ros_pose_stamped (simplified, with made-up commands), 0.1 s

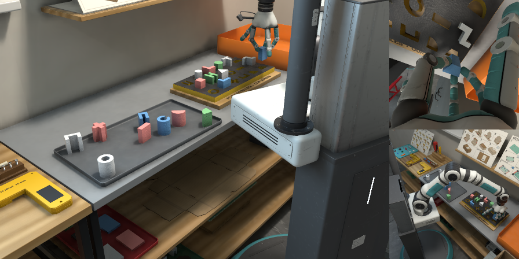R 615 -229 903, 2 0 -100, -9 -100 0, 28, tips 0 -22 146, 109 -35 133, 12 17 147, -14 19 146, -106 -34 135. Base. Camera -677 764 1410, 78 -41 -48, -47 -88 -2
pose: {position: {x: 0.6151, y: -0.2286, z: 0.9033}, orientation: {x: 0.999, y: -0.046, z: 0.008, w: 0.001}}
gripper: {position: 0.0279}
thumb: {thumb_x: 0.0000, thumb_y: -0.0216, thumb_z: 0.1464}
index: {index_x: 0.1089, index_y: -0.0354, index_z: 0.1329}
middle: {middle_x: 0.0123, middle_y: 0.0169, middle_z: 0.1470}
ring: {ring_x: -0.0137, ring_y: 0.0189, ring_z: 0.1460}
little: {little_x: -0.1056, little_y: -0.0345, little_z: 0.1347}
base: {forward: 0.0000, left: 0.0000, turn_left: 0.000}

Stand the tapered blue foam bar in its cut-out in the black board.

pose: {position: {x: 0.6143, y: -0.2290, z: 0.9024}, orientation: {x: 0.999, y: -0.048, z: 0.012, w: -0.006}}
gripper: {position: 0.0252}
thumb: {thumb_x: 0.0000, thumb_y: -0.0208, thumb_z: 0.1463}
index: {index_x: 0.1093, index_y: -0.0352, index_z: 0.1327}
middle: {middle_x: 0.0117, middle_y: 0.0159, middle_z: 0.1465}
ring: {ring_x: -0.0128, ring_y: 0.0181, ring_z: 0.1455}
little: {little_x: -0.1053, little_y: -0.0343, little_z: 0.1349}
base: {forward: 0.0001, left: -0.0001, turn_left: 0.000}
